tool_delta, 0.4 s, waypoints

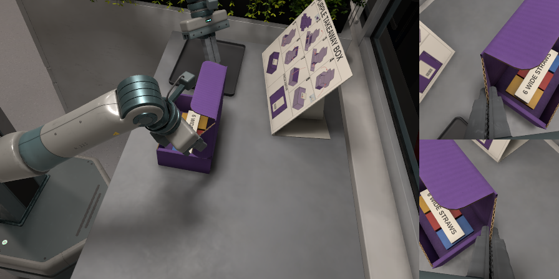R 16 603 452, 41 86 31, 60 0 -80, 2. L 61 605 716, 29 86 -43, -83 1 -56, 2. Base. Camera 1565, 5 79 61, 100 -7 0

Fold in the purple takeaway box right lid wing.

R502479503473502543498 L502520503527502457498 B500500500
